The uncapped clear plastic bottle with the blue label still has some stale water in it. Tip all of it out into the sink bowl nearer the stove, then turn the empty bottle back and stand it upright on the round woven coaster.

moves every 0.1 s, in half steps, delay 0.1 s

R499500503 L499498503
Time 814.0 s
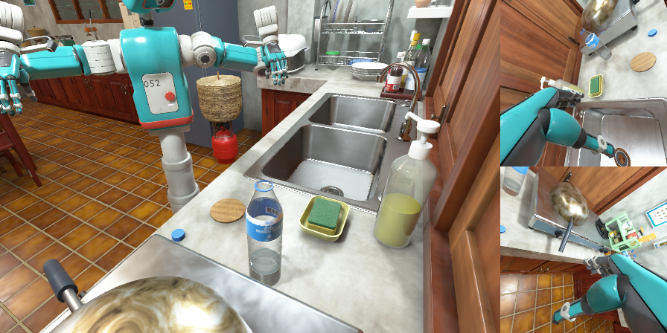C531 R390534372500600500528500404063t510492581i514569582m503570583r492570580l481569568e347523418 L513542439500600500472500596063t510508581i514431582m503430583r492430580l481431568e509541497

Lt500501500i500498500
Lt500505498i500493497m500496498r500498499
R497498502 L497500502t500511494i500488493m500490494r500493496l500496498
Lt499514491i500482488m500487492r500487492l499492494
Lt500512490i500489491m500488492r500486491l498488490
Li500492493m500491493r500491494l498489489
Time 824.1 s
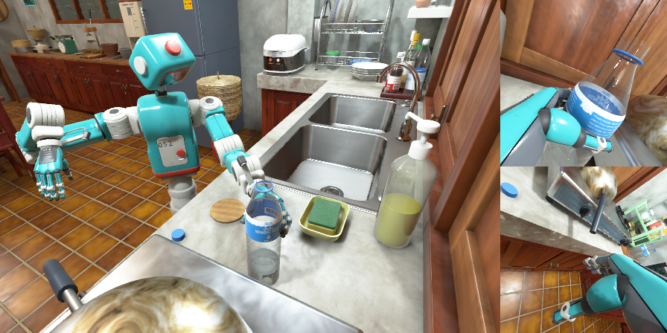C531 R390582372500600500528500404063t510492581i514569582m503570583r492570580l481569568e348576414 L503579335469514406405500531058t510504582i514436582m502436583r492435580l481436570e480589423

Ll500503501
Li500515501l500505502
hold
hold
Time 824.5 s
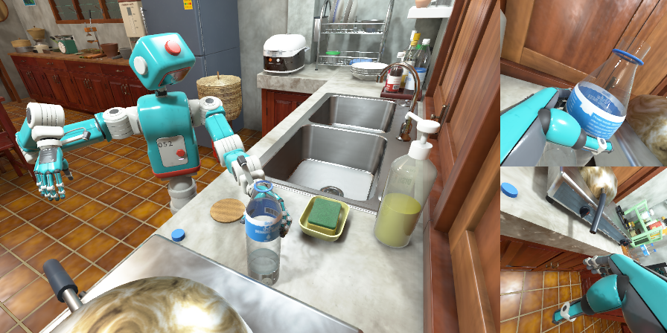C531 R390582372500600500528500404063t510492581i514569582m503570583r492570580l481569568e348576414 L503579335469514406405500531058t510504582i514436582m502436582r492436580l481437571e480589423

Lt499472501l501503501
L500498507
hold
Li500513501m501510500r500506500
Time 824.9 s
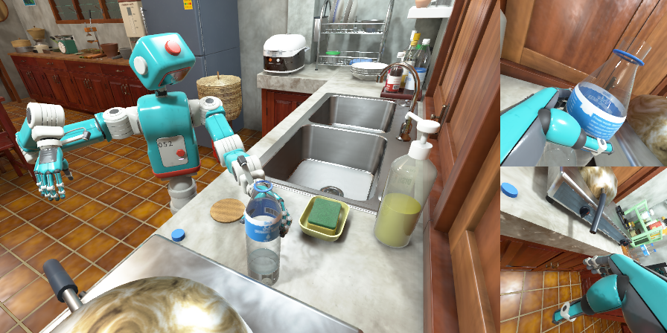C531 R390582372500600500528500404063t510492581i514569582m503570583r492570580l481569568e348576414 L503579335469514406405500531059t510505582i514437583m502437583r492436580l482438571e481589423

hold
hold
L496482517
L495466525
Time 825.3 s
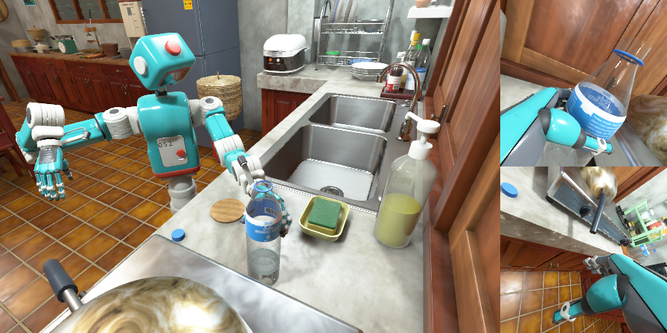C531 R390582372500600500528500404063t510492581i514569582m503570583r492570580l481569568e348576414 L503579335469514406405500531059t510505582i514436583m503437583r492436580l482438571e481589423

L494458528
L493460526
L495474518
L498488508
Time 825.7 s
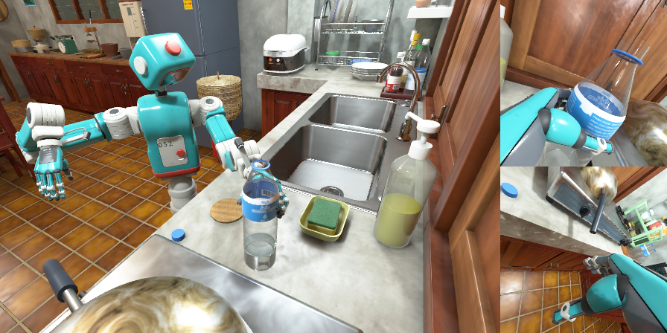C531 R390582372500600500528500404063t510492581i514569582m503570583r492570580l481569568e348576414 L502571339469514406405500531059t510505582i514436583m503437583r491436580l481438571e481591424

hold
Lt498472501i500514501r501507501
hold
hold
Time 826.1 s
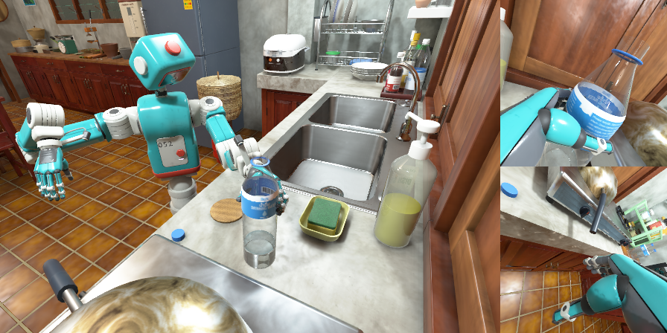C531 R390582372500600500528500404063t510492581i514569582m503570583r492570580l481569568e348576414 L502571339469514406405499531059t510505582i514436583m503437583r492436580l481438571e482591424

hold
L500498504
hold
L500498504
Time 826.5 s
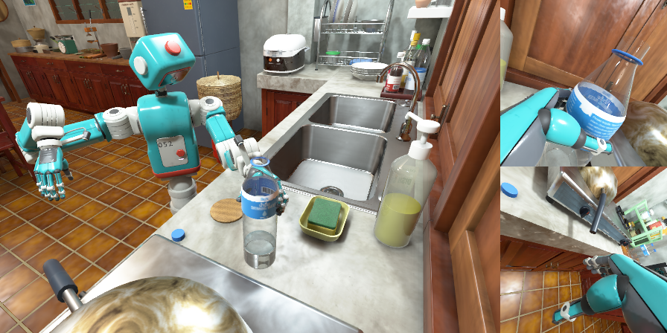C531 R390582372500600500528500404063t510492581i514569582m503570583r492570580l481569568e348576414 L502571339469514406405500531059t510505582i514436583m503437583r492436581l481438571e481591424

hold
hold
R502496503 L499494506
R500486504e505490497 L499484506e493482497
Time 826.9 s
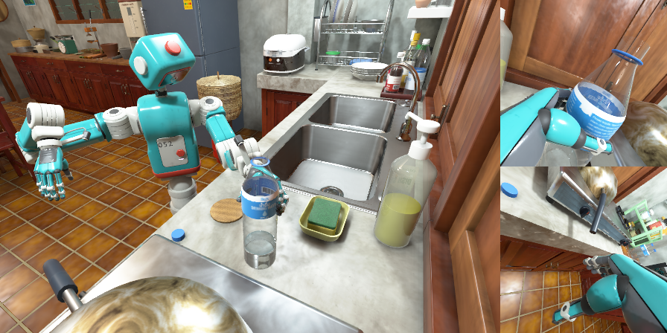C531 R390582372500600500528500404063t510492581i514569582m503570583r492570580l481569568e348576414 L502571339469514406405500531059t510505582i514436583m503437583r492436581l481438571e481591424

R500472504e505476497 L500472507e488466496
R500460504e505464497 L500458507499498498500e486452497
R500450504e508460495 L500450507e488442496
R501446502e510458493 L502444506e488436496
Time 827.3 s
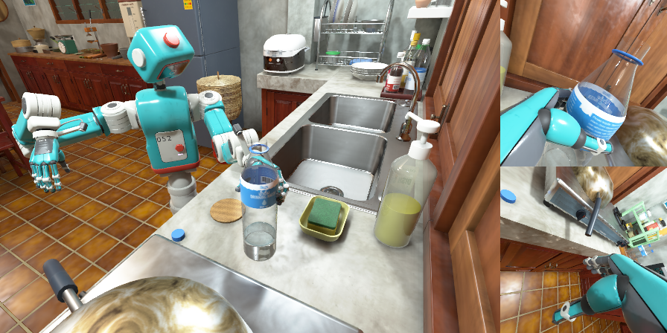C531 R390576372500600500528500404063t510492581i514569582m503570583r492570580l481569568e348571414 L502564339470514406405500530059t509505582i514436583m503437583r492436581l481438571e480585424

R501448502e508456495 L500448504e491438497
R500456504e505462497 L500456504e494446499
R500462504e505466497 L500462507e496452500
R502458503e505462497 L500458507t499473501m500510500e496446500
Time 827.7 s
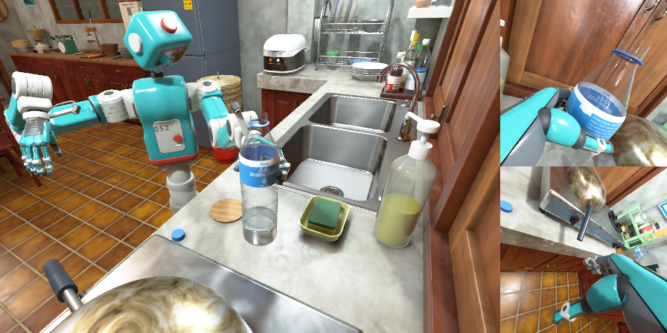C531 R390565372500600500528500404063t510492581i514569582m503570583r492570580l481569568e349562414 L502553339470514406405500530059t509505582i514436583m503437583r492436581l481438571e478574423

R502456503e506458498 L499456506e496442500
R502456503e506458498 L500454504e496440500
R501458502e505460497 L502456506e496444500
R499460503e503462498 L500462507e496448500
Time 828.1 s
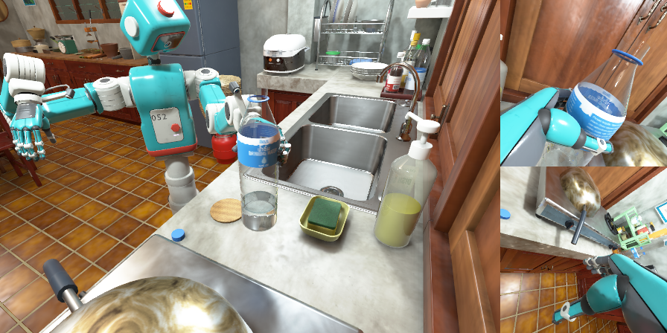C531 R390556372500600500528500404063t510492581i514569582m503570583r492570580l481569568e349553414 L502544339470514406405500530059t510505582i514436583m502437583r492436581l481438571e477563424

R500458504e504460500 L500458507e496444500
R502456503e505456497 L500456507e497440499
R502462503e503458501 L500460507e498444501
R500472504e501466502 L502472506e498454501
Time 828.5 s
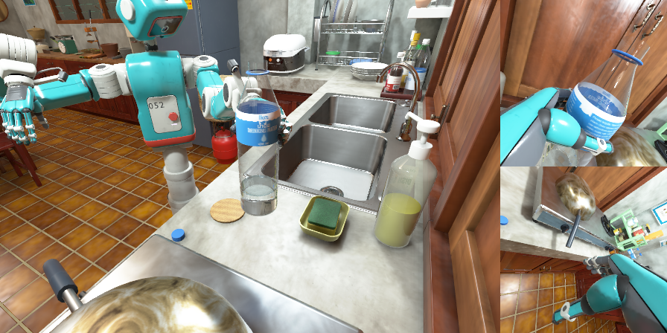C531 R390548372500600500528500404063t510492581i514569582m503570583r492570580l481569568e349544415 L502535339470514406405500530059t510505582i514436583m502437583r492436581l481438571e475553424

Le497472499
R501496502
hold
hold
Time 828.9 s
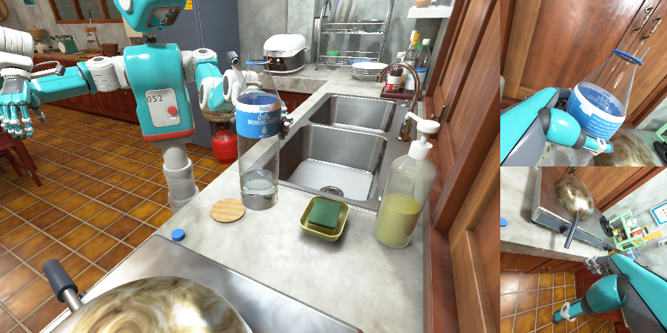C531 R390545371500600500528500404063t510492581i514569582m503570583r492570580l481569568e349539416 L502533339470514406405500530059t510505582i514436583m502437583r492436581l481438571e475548424

hold
L504502517499500506500
L507510526498500508500
L513518539497500514500e513544516
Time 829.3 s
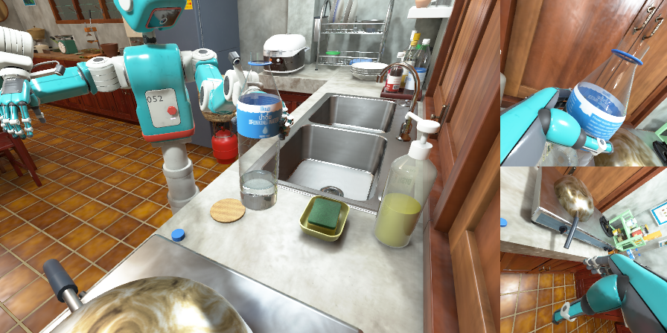C531 R390545371500600500528500404063t510492581i514569582m503570583r492570580l481569568e349539416 L502534340470513406405498530059t510505582i514436583m502437583r492436581l481438571e474549424

L519528555496500519500e523560528
L527542571496500527500e530572543
L530550583495500532500t499474501r500506501l501504501e537574557
L530554587494500535500e538570570
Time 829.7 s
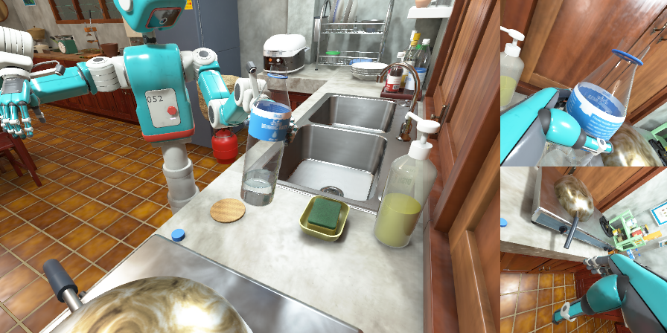C531 R390545371500600500528500404063t510492581i514569582m503570583r492570580l481569568e349539415 L507542352468506405406484530059t509505582i514436583m502437583r492436581l481438571e478562431

R500498504 L530556590492500536500e528564572
L531556592493498538500e512558571
L529556593493498538500
L529556593493498538500
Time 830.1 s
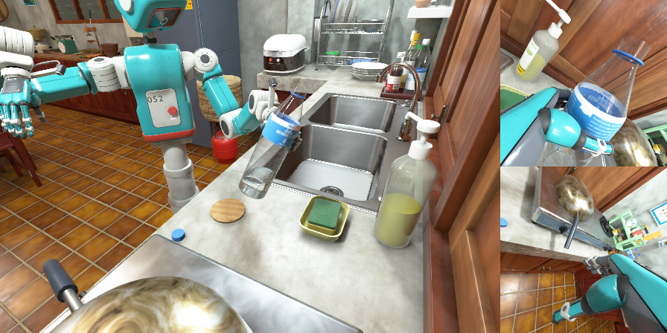C531 R390545372500600500528500404063t510492581i514569582m503570583r492570580l481569568e349539415 L513553371469493405413461531059t509506582i514437583m502437583r492436581l481438571e484577446

L529558593492498536500
L529558593492500536500
L528556594493500538500
L525554594493498538500
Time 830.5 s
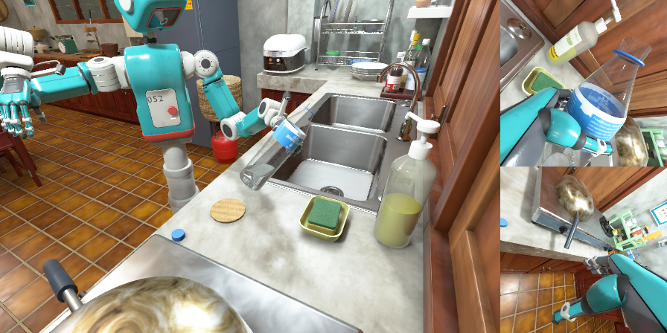C531 R390545372500600500528500404063t510492581i514569582m503570583r492570580l481569568e349539415 L519566390473481406426441533059t509506582i514437583m502437583r492436581l482438571e483586462

L523556595493498538500r500504500l500504501
L523556595492498539500
L522554593493498538500
L519550588492498536500
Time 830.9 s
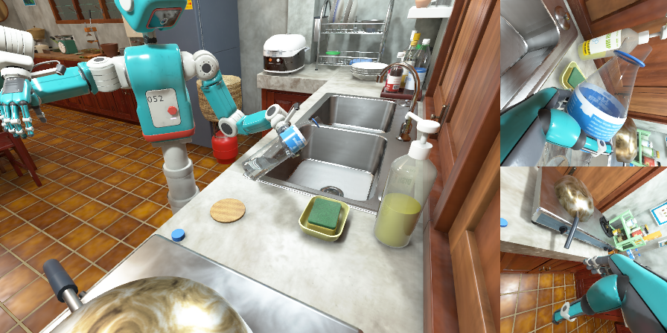C531 R390545372500600500528500404063t510492581i514569582m503570583r492570580l481569568e349539415 L524577410481470407445425536059t509506582i514437583m502437583r492436581l481438571e479589477

L516546580492498536500
L512536566493498538500t501474502r500505500
L507524551493500538500
L503512531492500539500
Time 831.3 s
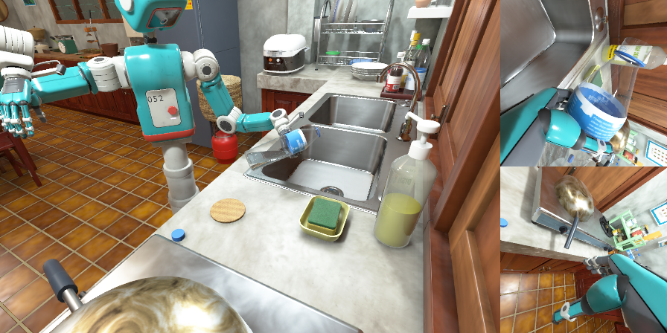C531 R390545372500600500528500404063t510492581i514569582m503570583r492570580l481569568e349539415 L528586426491462408466414539059t509506582i514437583m503437583r492436581l481438571e476589486

L501502516492500539500
L499496506493498538500
L497494502493498538500
L498494501492500539500t501468500i499516500m500508499r500503500l500502501
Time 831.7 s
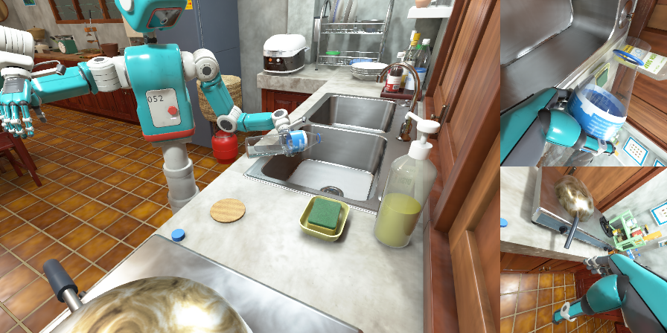C531 R390545372500600500528500404063t510492581i514569582m503570583r492570580l481569568e349539415 L529587429504456410491411544059t510506582i514437583m503437583r492436581l482438571e476589488

L501494502492500539500
L504494502491498537500
L507494503491498537500t501468499i500518500m500511499
L509496503492500539500
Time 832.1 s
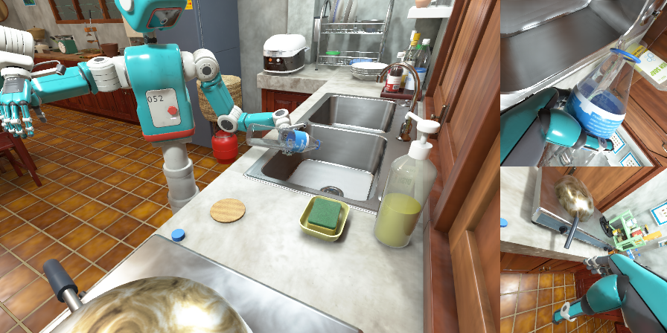C531 R390545372500600500528500404063t510492581i514569582m503570583r492570580l481569568e349539415 L529586429517453413515414549058t511504582i513436582m502436583r491435580l481438571e476589488

L511496502493500538500
L511496502492500536500t499468499i500520500
L509496503491498534500
L509498503492498529500
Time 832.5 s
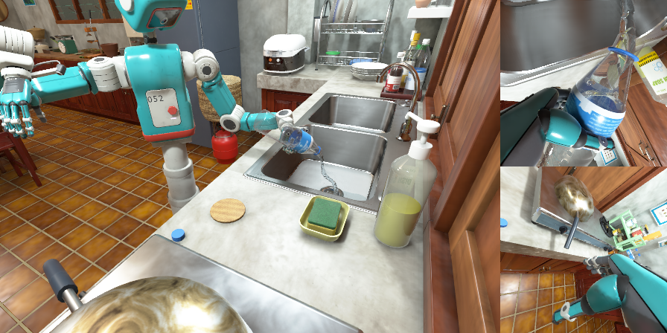C531 R390545372500600500528500404063t510492581i514569582m503570583r492570580l481569568e349539415 L532585429530455416538425554058t513504582i513436582m502436583r491435580l481438571e478588487

L508498505495500522500
L505498504496500517500
L501498502498500511500
hold
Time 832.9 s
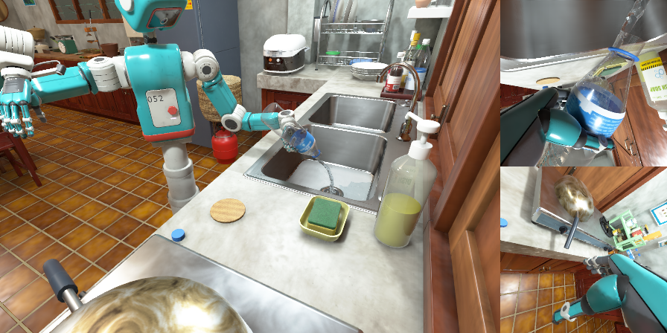C531 R390545372500600500528500404063t510492581i514569582m503570583r492570580l481569568e349539415 L534585430538457418548433557058t513504582i513436582m502436583r491435580l481438571e480588487

hold
L499498503
hold
hold
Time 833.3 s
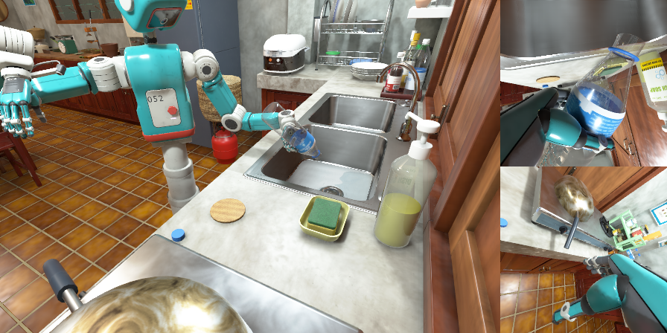C531 R390545372500600500528500404063t510492581i514569582m503570583r492570580l481569568e349539415 L534585430538458418549434557058t513504582i513436582m502436583r491435580l481438571e480588487

hold
hold
hold
L499498498
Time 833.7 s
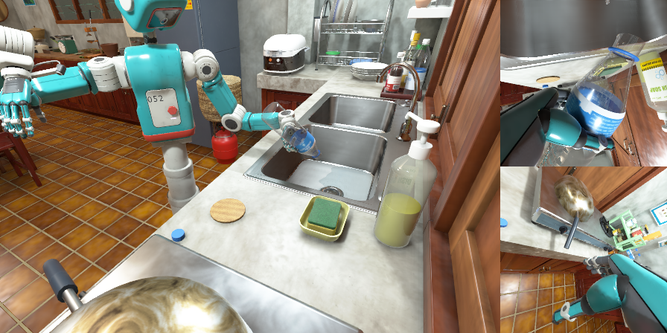C531 R390545372500600500528500404063t510492581i514569582m503570583r492570580l481569568e349539415 L534585430538458418549434557058t513504582i513436582m502436583r491435580l481438571e480588487

hold
hold
hold
hold
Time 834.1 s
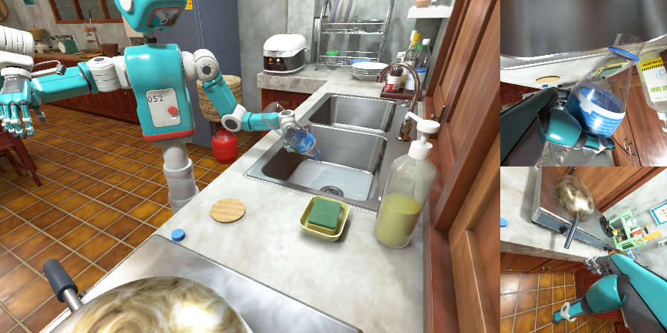C531 R390545372500600500528500404063t510492581i514569582m503570583r492570580l481569568e349539415 L534585429538458418549434557058t513504582i513436582m502436583r491435580l481438571e480588486

hold
L497500502501500497500
L497500502501500494500
L496498500503500486500
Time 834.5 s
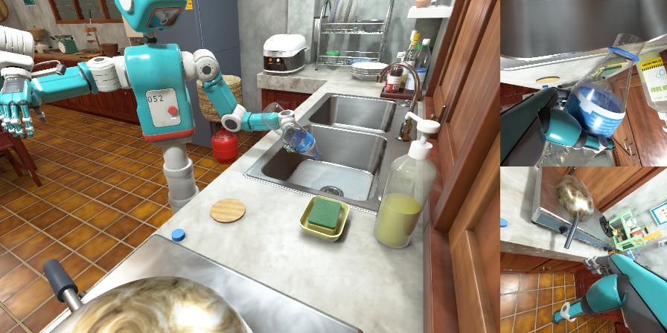C531 R390545372500600500528500404063t510492581i514569582m503570583r492570580l481569568e349539415 L534585429537458418548433556058t513504582i513436582m502436583r491435580l481438571e480588487

L493498500504500481500
L493500500506500472500
L491500501507500467500
L491498501508500464500
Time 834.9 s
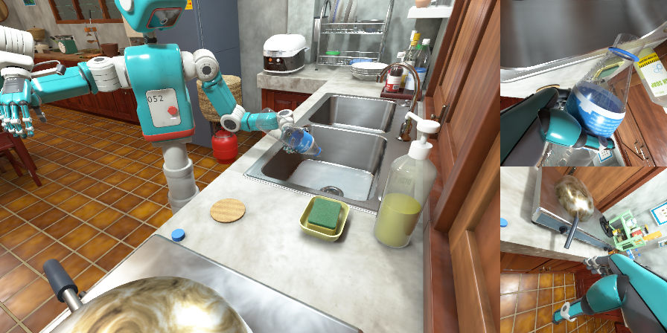C531 R390545372500600500528500404063t510492581i514569582m503570583r492570580l481569568e349539415 L532585429530455416536424554058t513504582i513436582m502436583r491435580l481438571e479588487

L490498499508500464500
L490498499508500464500
L490498499507500462500
L487498499507502462500
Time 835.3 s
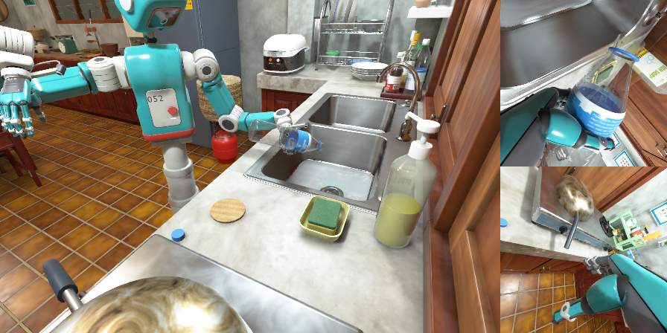C531 R390545372500600500528500404063t510492581i514569582m503570583r492570580l481569568e349539415 L530585428517453413514414549058t513504582i513436582m502436583r491435580l481438571e477589488

L486496497507502462500
L485492491507502462500
L479488485505502463500
L473482477503504465500
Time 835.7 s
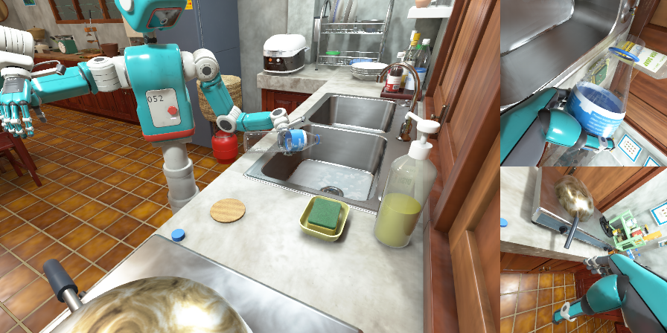C531 R390545372500600500528500404063t510492581i514569582m503570583r492570580l481569568e349539415 L527584426503455411489411545058t512504582i513436582m502436583r491435580l481438571e475589488

L469478470502506463500
L467478467502506463500e498498501
L463478465502506463500e499498503
L463476465499508462500
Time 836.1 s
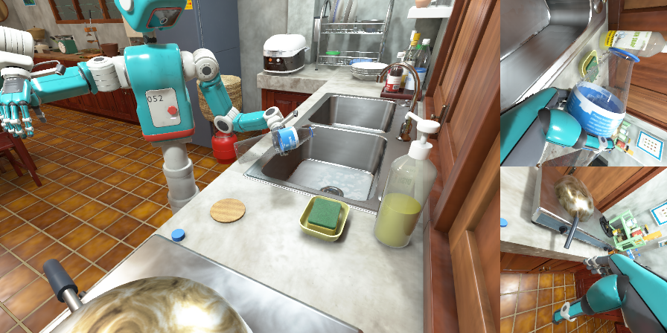C531 R390545372500600500528500404063t510492581i514569582m503570583r492570580l481569568e349539415 L520580419487458410467416544058t512504582i513436582m502436583r491435580l481438571e473590487

L463476465499508462500
L463478465500508464500
L463478465500508464500
L463478465500508464500
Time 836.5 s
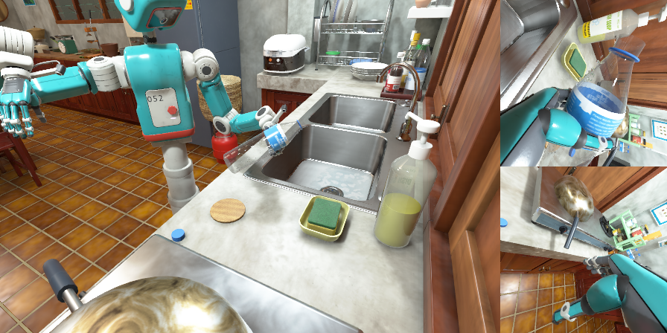C531 R390545372500600500528500404063t510492581i514569582m503570583r492570580l481569568e349539415 L511576411471464411448428546058t512504582i513436582m502436583r491435580l481438571e473590486

L464480466499506462500
L464482466501506461500
L464482466502508463500
L462482467500508464500
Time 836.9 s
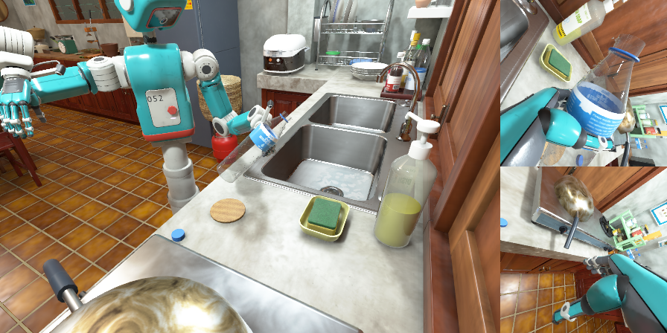C531 R390545372500600500528500404063t510492581i514569582m503570583r492570580l481569568e349539415 L503572403458475413432445549058t512504582i513436582m502436583r491435580l481438571e473591482

L463484469500508464500
L463484469499506462500
L465484468499506462500t500468499i500519500m501511499
L463486469502508463500
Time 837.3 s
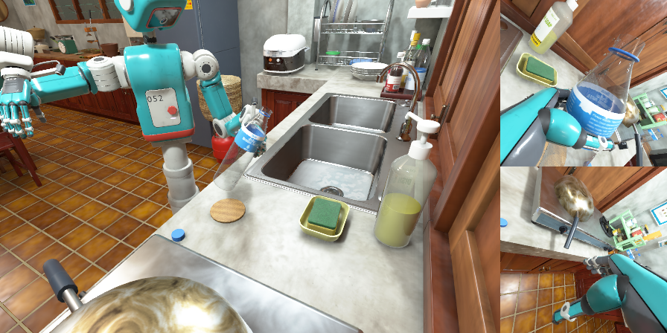C531 R390545372500600500528500404063t510492581i514569582m503570583r492570580l481569568e349539415 L494569396448488415422466553058t512504582i513436582m502436583r491435580l481438571e473591477

L464488471502508463500
L465490472500508464500
L465492472500506464500
L468500476501506468500
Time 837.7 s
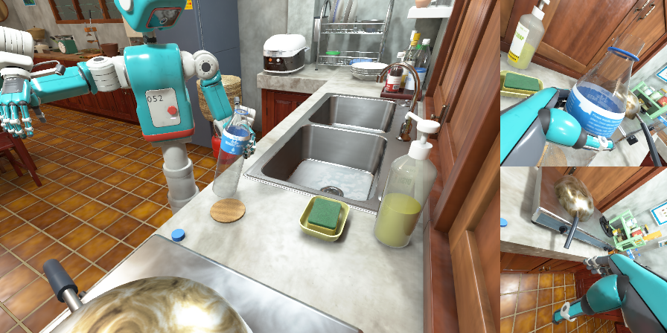C531 R390545372500600500528500404063t510492581i514569582m503570583r492570580l481569568e349539415 L487567389442504418419487557058t513504582i513436582m502437583r491436580l481438571e474590472

L474508481500506474500
L482514488500504481500
L488518493500502488500
L494516499501502494500
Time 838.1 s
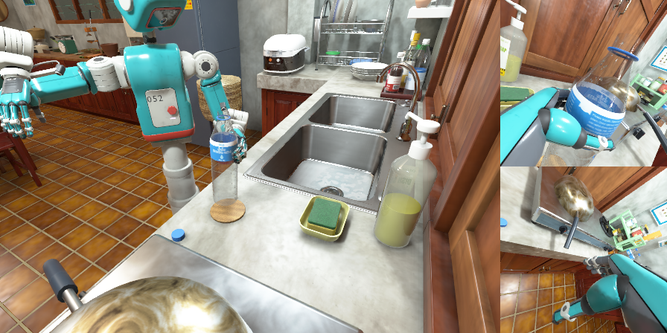C531 R390545372500600500528500404063t510492581i514569582m503570583r492570580l481569568e349539415 L481570385441515420420502560058t513504582i513436582m502437583r491436580l481438571e474590469

L498512501501500497500
L501508502
hold
hold
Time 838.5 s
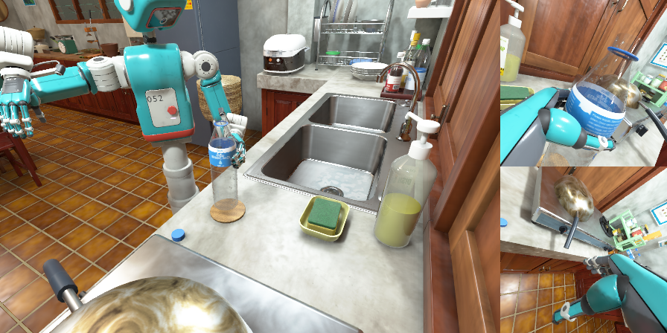C531 R390545372500600500528500404063t510492581i514569582m503570583r492570580l481569568e349539415 L481573384441516421420503560058t513504582i513436582m502437583r491436580l481438571e474590470

hold
hold
hold
L502498503
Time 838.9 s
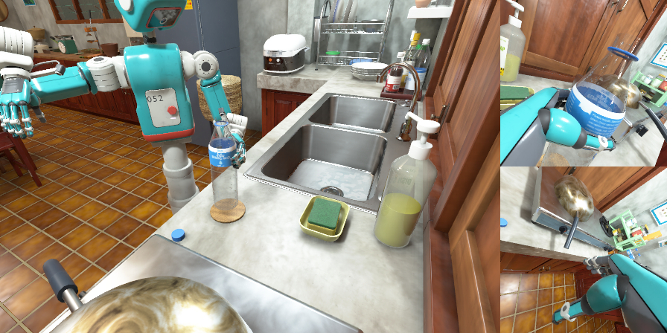C531 R390545372500600500528500404063t510492581i514569582m503570583r492570580l481569568e349539415 L481572384441516421420503560058t513504582i513436582m502437583r491436580l481438571e474590470

hold
hold
hold
hold
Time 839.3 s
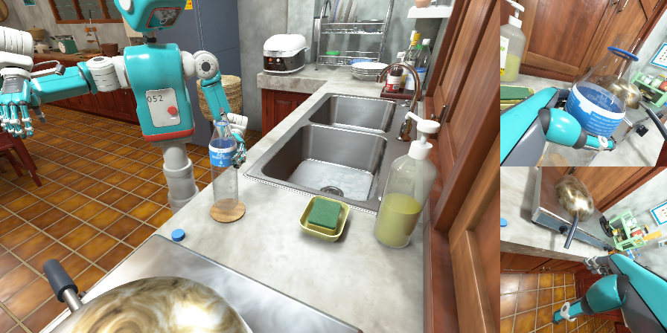C531 R390545372500600500528500404063t510492581i514569582m503570583r492570580l481569568e349539415 L481572384441516421420503560058t513504582i513436582m502437583r491436580l481438571e474590470

hold
hold
L500504504
L500512504
